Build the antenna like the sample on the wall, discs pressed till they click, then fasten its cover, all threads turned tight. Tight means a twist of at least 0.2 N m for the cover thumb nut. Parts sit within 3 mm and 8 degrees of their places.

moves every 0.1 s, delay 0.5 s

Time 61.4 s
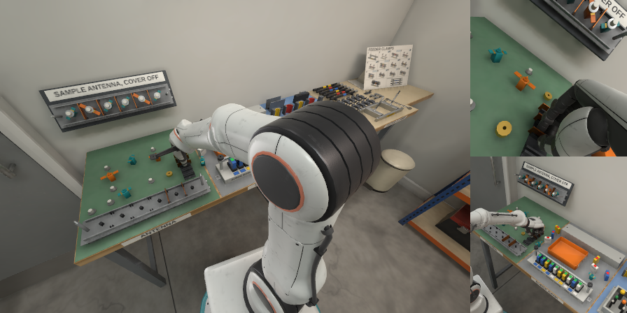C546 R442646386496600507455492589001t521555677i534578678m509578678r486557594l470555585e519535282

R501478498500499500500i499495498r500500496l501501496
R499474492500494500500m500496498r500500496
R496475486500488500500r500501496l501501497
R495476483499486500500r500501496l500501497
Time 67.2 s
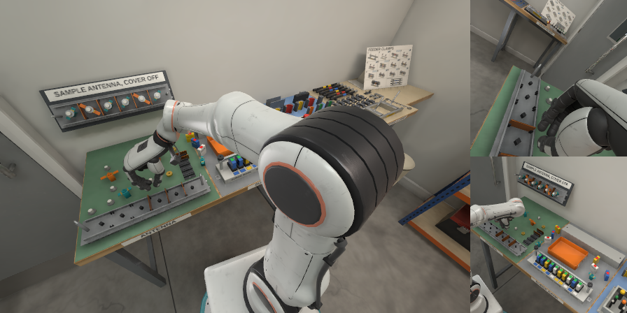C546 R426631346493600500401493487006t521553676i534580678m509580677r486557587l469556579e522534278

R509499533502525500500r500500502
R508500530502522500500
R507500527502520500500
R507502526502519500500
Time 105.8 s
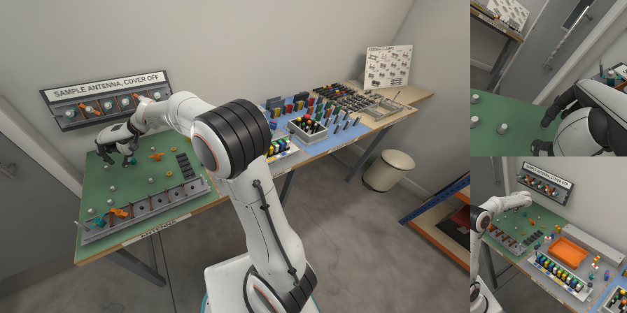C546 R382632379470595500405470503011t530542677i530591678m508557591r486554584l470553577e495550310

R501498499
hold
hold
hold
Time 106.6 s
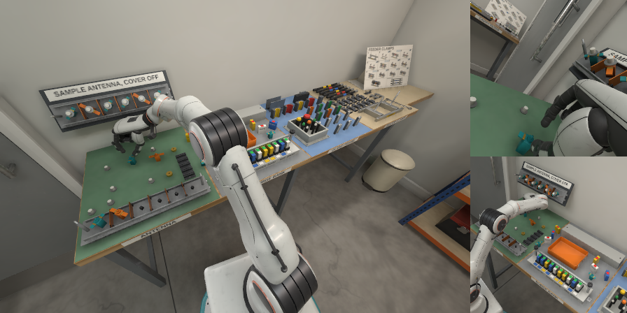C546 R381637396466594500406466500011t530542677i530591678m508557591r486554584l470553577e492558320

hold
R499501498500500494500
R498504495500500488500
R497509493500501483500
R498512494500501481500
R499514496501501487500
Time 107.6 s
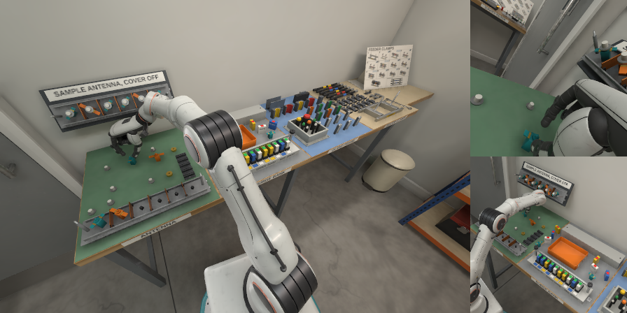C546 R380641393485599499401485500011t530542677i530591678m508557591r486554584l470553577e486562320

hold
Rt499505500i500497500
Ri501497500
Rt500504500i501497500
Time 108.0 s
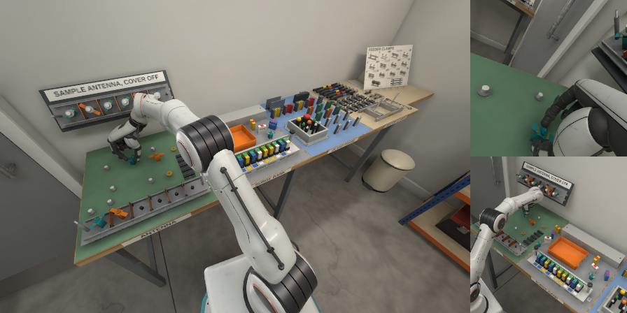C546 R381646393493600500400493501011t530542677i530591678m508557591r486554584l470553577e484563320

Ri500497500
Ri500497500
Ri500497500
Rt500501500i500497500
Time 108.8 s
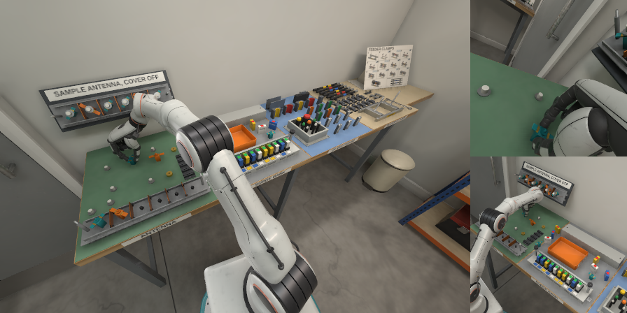C546 R381646393493600500400493501004t530547677i531586678m508557591r486554584l470553577e484563320

Rt502505499i500497500
R502498499
R503492496
R506484491
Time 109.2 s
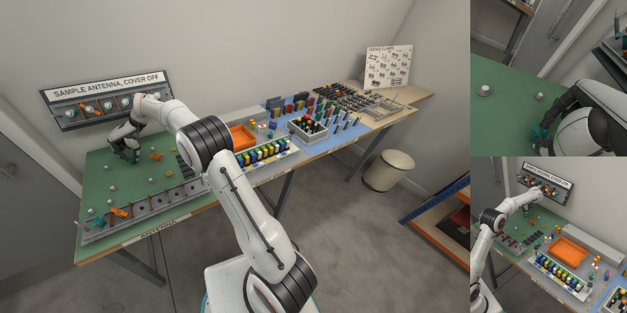C546 R381646393493600500400493501004t530546678i530585679m508557591r486554584l470553577e484563321

R513476478500502500500
R520472465500504500500
R524468459500505500500
R526467457500506500500
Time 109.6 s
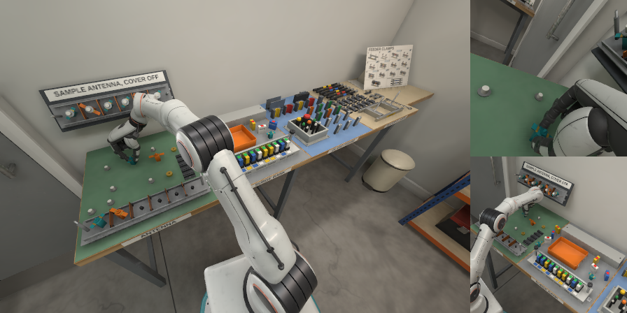C546 R381645393493600500400493501003t531547677i530585680m508557591r486554584l470553577e484563320

R527475454500507499500
R529484450499508499500
R530493448499507499500
R531497448499507499500
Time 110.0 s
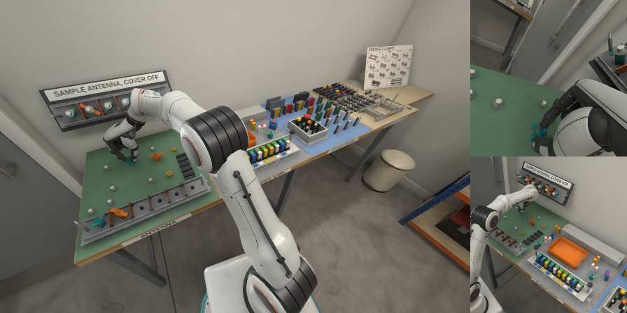C546 R387635382492600500400492505003t531548677i530586680m508557591r486554584l470553577e491553312

R530499448499507499500
R530501448499506499500
R528507453500505499500
R523514461499505499500
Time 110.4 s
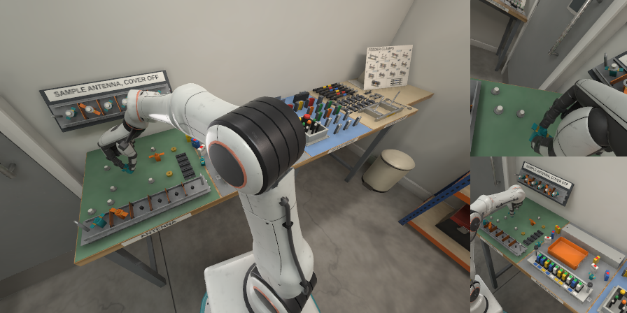C546 R400626358492600502402492518003t531548677i530586680m508557591r486554584l470553577e511537287

R514519477
R505520493499501498500
R501513500
hold
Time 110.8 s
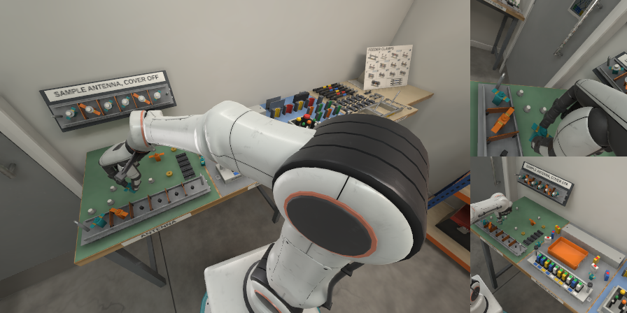C546 R413627337492600503404491528003t531548677i530586680m508557591r486554584l470553577e529534270

hold
hold
hold
hold
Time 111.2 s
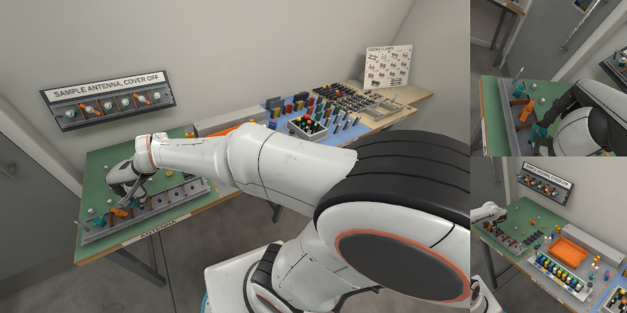C546 R416635331493600502405493531003t531548677i530586680m508557591r486554584l470553577e532534268

R500500501
hold
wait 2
R501500500501496502500
R501502500502493504500
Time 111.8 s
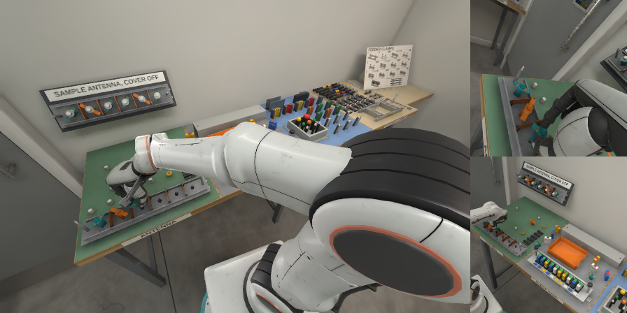C546 R416635331493600502405493531003t531548677i530586680m508557591r486554584l470553577e531534268

R501504500502494503500
R501505500501496502500
R501506500
R501506500
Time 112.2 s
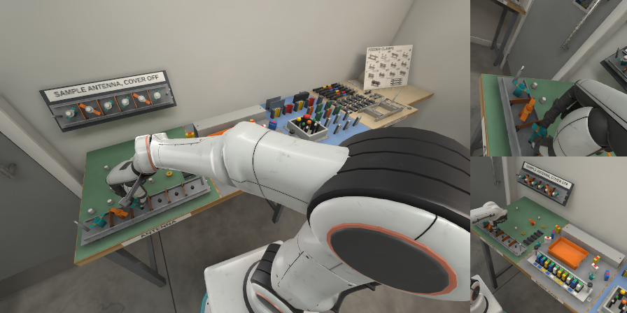C546 R416635331493600502405493530003t531548677i530586680m508557591r486554584l470553577e531534268

R501506500
R501507500
R501504500
hold
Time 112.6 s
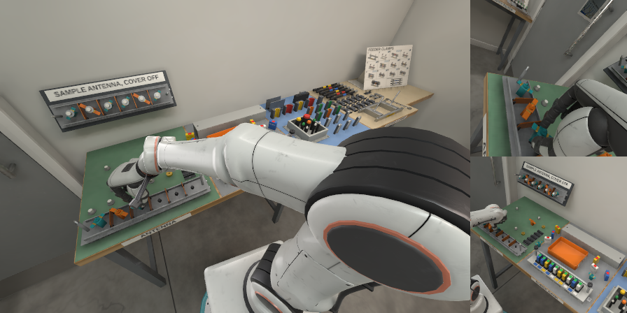C546 R416637331489599504403488522003t531548677i530586680m508557591r486554584l470553577e530534269

hold
Rt502494500i500502500
Rt504495499i500503500
Rt505496499i500503500
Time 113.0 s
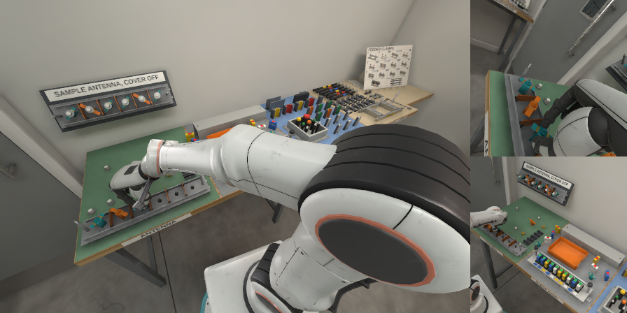C546 R416640331489599504403488522003t531548677i530586680m508557591r486554584l470553577e529534270

Rt500495500r500500499
Rt496498500i500503500
Ri500503500
Rt497501500i500503500
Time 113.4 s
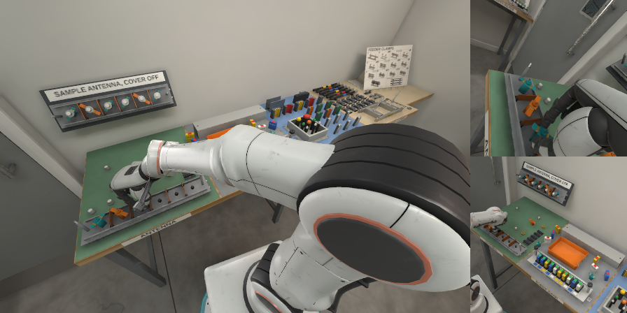C546 R416640331489599504403488522007t533544677i530587680m508557591r486554584l470553577e529534270

Rt498501500i500503500
hold
hold
hold
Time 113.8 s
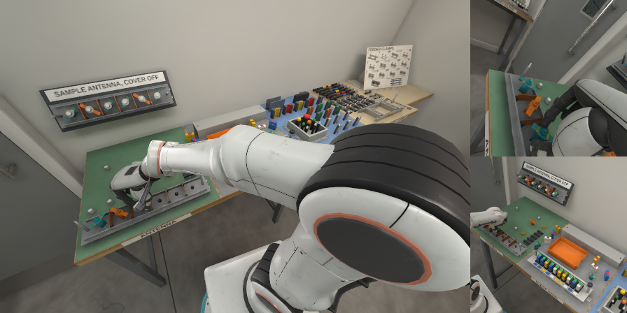C546 R416640331489599504403488522012t532541677i530591680m508557591r486554584l470553577e529534270

R501488500i499500499
R501477503500501500500
R500474519500508500500i500499499
R499479538499516499500i500498499
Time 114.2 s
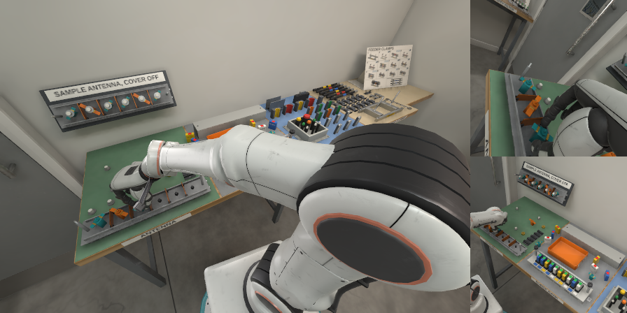C546 R416640331489599504403488522012t530542677i530593680m508557591r486554584l470553577e529534270

R498487550499521498500
R498495556499523498500
R497499557499524499500
R497500558500524499500
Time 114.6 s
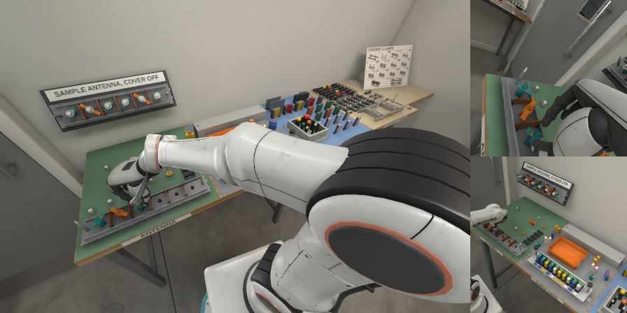C546 R415633335489599504404488527012t530542677i530593678m508557591r486554584l470553577e531534268

R498500559500525498500
R498499563500527498500
R497501565501527499500
R498505562501526499500
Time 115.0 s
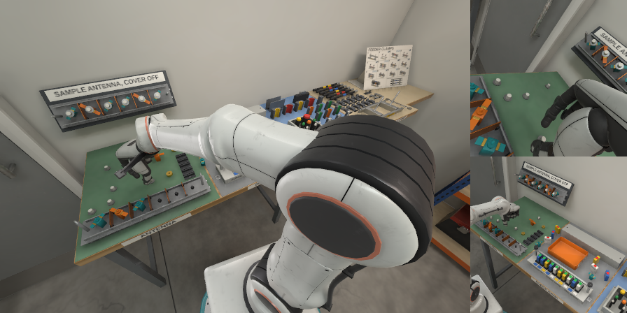C546 R415629355493600504416492554011t530542677i530591678m508557591r486554584l470553577e525534273

R499511549501521499500
R500518526501511499500
R501519506
R501510499502501500500
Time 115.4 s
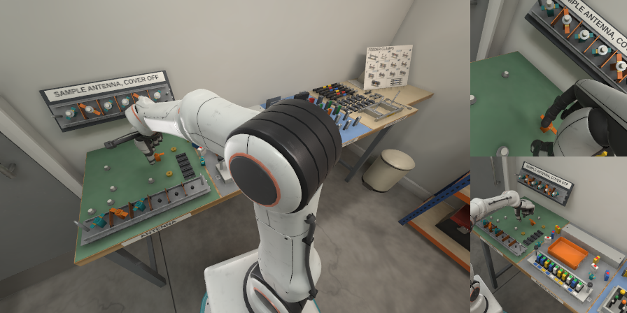C546 R413630384497600503446496584011t530542677i530591678m508557591r486554584l470553577e509537288

hold
hold
R497504498
R494509497
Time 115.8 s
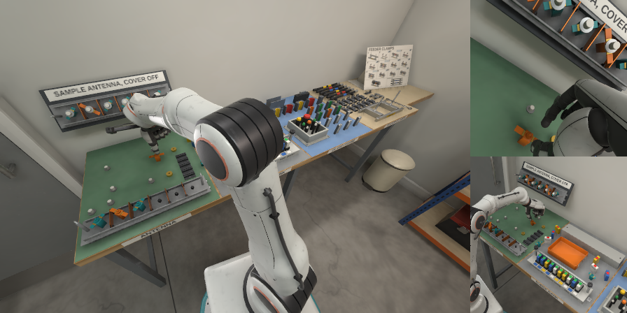C546 R413637398499600502464498593011t530542677i530591678m508557591r486554584l470553577e501542297

R494512496
R497513497501501500500
R499512498
R500510499
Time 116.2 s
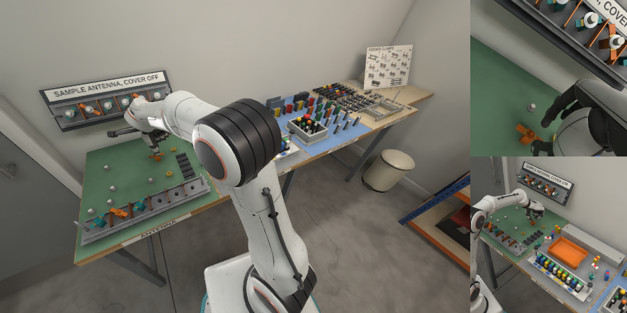C546 R412638398499600503464496593011t530542677i530591678m508557591r486554584l470553577e500542297

R501505499
R502501499
hold
hold
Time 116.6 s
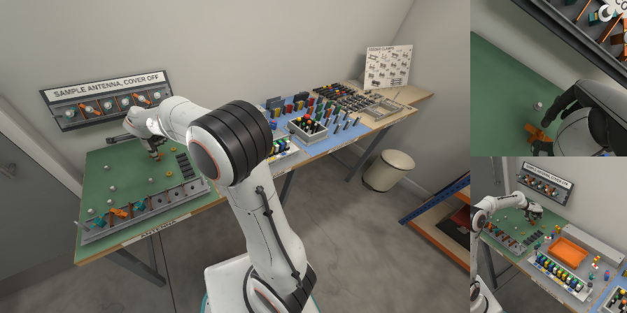C546 R410644397499600504465496594011t530542677i530591678m508557591r486554584l470553577e498544298

hold
hold
hold
hold
R502498499
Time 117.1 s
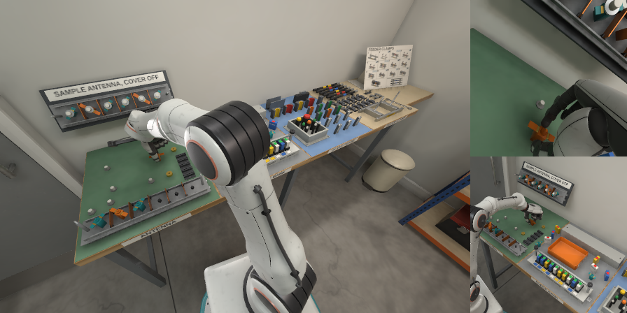C546 R410646397499600504465496594011t530542677i530591678m508557591r486554584l470553577e497544299

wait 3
Rt500506500i501497500
hold
Ri501497500
Ri500497500
Ri500497500
Ri500497500
Rt499500500i500497500
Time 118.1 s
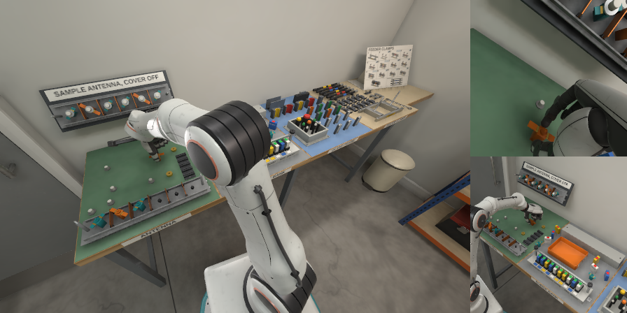C546 R410646396499600504465496594008t530545677i530590678m508557591r486554584l470553577e497544299

Rt500501500i500497500
Rt501501500
Rt501502500i499497500
Rt501504500i499497500
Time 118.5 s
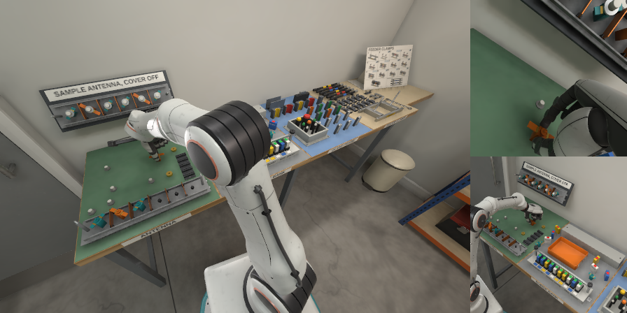C546 R410646396499600504465496594004t530547677i531586678m508557591r486554584l470553577e497544299

Rt502505500
R501498499
R501491499
R502480499
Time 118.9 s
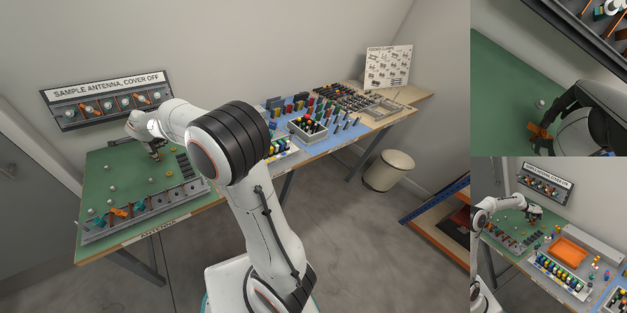C546 R410645396499600504465496594004t530546677i531585678m508557591r486554584l470553577e497544299

R506464494500502500500
R511455486500505500500
R519461472500509500500
R527476460499514500500
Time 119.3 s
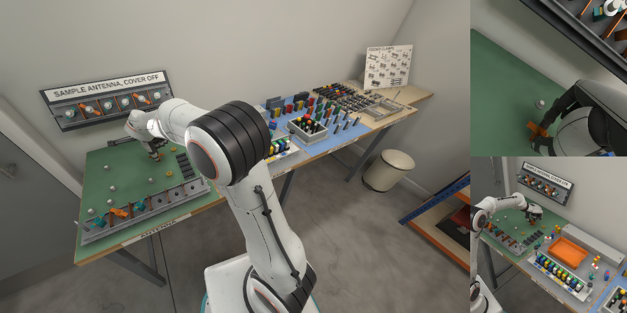C546 R410644396499600504465496594003t532547678i530585679m508557591r486554584l470553577e498544298

R532490453499517500500
R534497451500518499500
R534499451499517498500
R535500450499518498500
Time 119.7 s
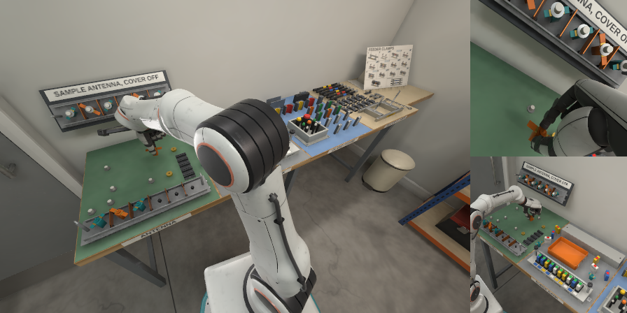C546 R415628390499600504472495596003t532548678i530585679m508557591r486554584l470553577e505539290

R535500450499518499500
R534502451498517499500
R531508456498516498500
R526516464498513498500
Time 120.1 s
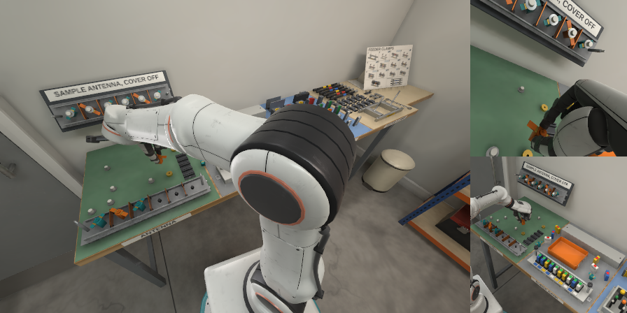C546 R426626372499600505495495600003t532548678i530585679m508557591r486554584l470553577e514535280

R516520478498508498500
R506520493
R501513500
R501505500
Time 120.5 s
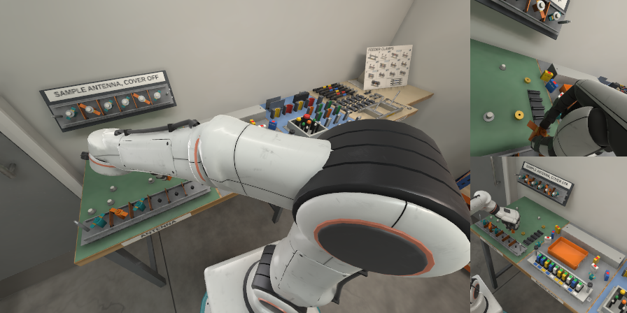C546 R442627349500600506524495597003t532548678i530585679m508557591r486554584l470553577e529534270

hold
hold
hold
hold
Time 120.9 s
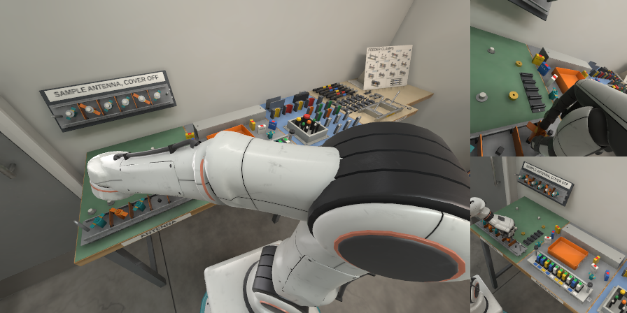C546 R446635343502600504530495595003t532548678i530585679m508557591r486554584l470553577e529534270

hold
R501500501
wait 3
R500502501499497501500
R500505503499495501500
R501506502
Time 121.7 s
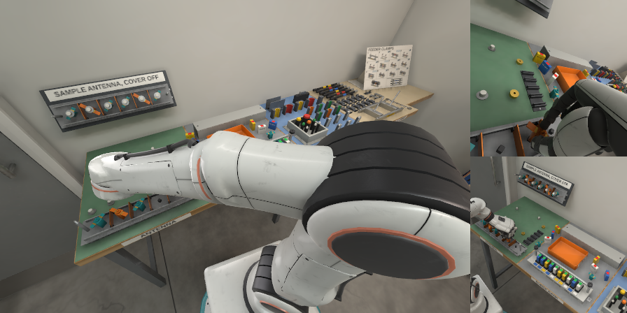C546 R446635343502600504530496595003t532548678i530585679m508557591r486554584l470553577e529534270

R501506500
R501507500500499501500
R501508500
R501505500500500500500
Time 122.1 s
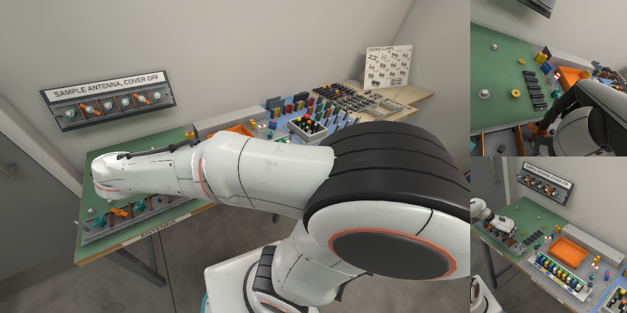C546 R446636344501600503527497596003t532548678i530585679m508557591r486554584l470553577e529534270

Rt495498499
hold
Rt496498498
Rt502496499i500503500
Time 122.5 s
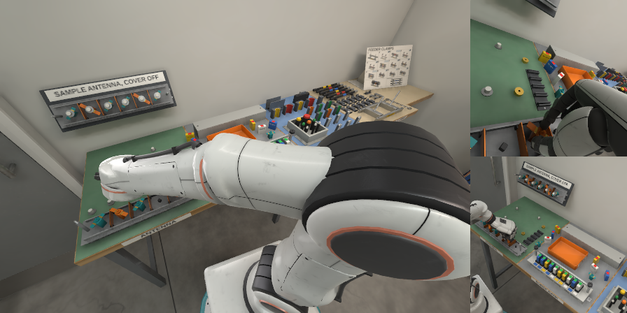C546 R446639344500600503525497597003t532548678i530585679m508557591r486554584l470553577e529534270

Rt503494500
Rt504493501
Rt501498501i500503500
Rt499502500i500503500
